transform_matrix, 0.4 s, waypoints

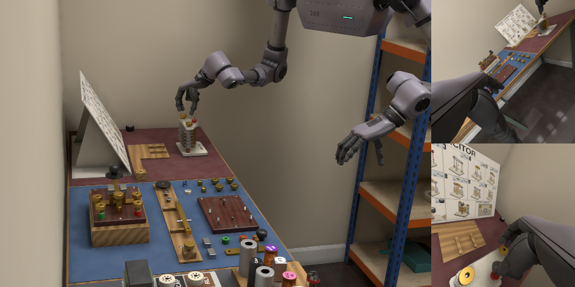R 305 -430 160, 9 -6 -99, -3 -100 5, 38, tips 15 20 124, 23 74 126, 5 74 125, -11 40 66, -27 38 59. L 368 290 189, 3 -4 -100, -64 77 -5, 96, tips 15 12 123, 26 -105 124, 5 -106 125, -16 -106 122, -40 -102 103. Base. Camera 1701 851 721, -73 -59 -34, -64 76 5
right matrix: 0.996 -0.026 0.090 0.305 -0.021 -0.998 -0.056 -0.430 0.092 0.054 -0.994 0.160; gripper: 0.038; thumb: 0.015 0.020 0.124; index: 0.023 0.074 0.126; middle: 0.005 0.074 0.125; ring: -0.011 0.040 0.066; little: -0.027 0.038 0.059
left matrix: -0.768 -0.639 0.033 0.368 -0.640 0.767 -0.040 0.290 0.000 -0.052 -0.999 0.189; gripper: 0.096; thumb: 0.015 0.012 0.123; index: 0.026 -0.105 0.124; middle: 0.005 -0.106 0.125; ring: -0.016 -0.106 0.122; little: -0.040 -0.102 0.103
base: 0.000 0.000 0.000

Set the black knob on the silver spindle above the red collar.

right matrix: 0.911 0.376 -0.171 0.350 0.358 -0.925 -0.127 -0.589 -0.206 0.055 -0.977 0.147; gripper: 0.043; thumb: 0.015 0.018 0.124; index: 0.023 0.075 0.126; middle: 0.005 0.075 0.125
left matrix: -0.768 -0.639 0.033 0.369 -0.640 0.767 -0.041 0.289 0.001 -0.052 -0.999 0.189
